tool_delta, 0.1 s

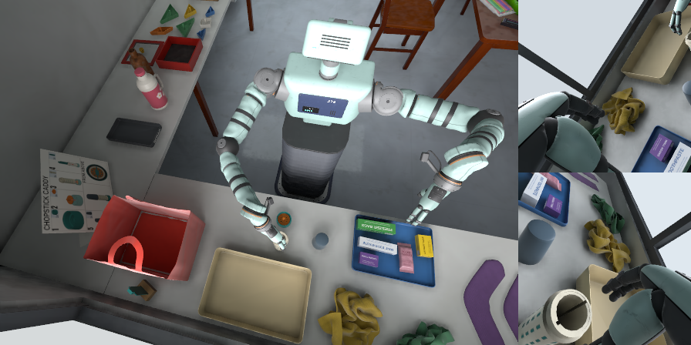R -8 1003 174, 0 100 0, 66 0 -76, 72, tips 12 -3 105, 18 82 105, 3 81 105. L 432 789 225, 0 100 0, 52 0 86, 81, tips 13 10 103, 18 -89 104, 3 -90 105. Base. Camera 1183, -7 91 42, 100 7 0

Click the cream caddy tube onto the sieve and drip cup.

R508505509500500501499t500500500i500499500m500500500 L500500500500500500500 B500500500
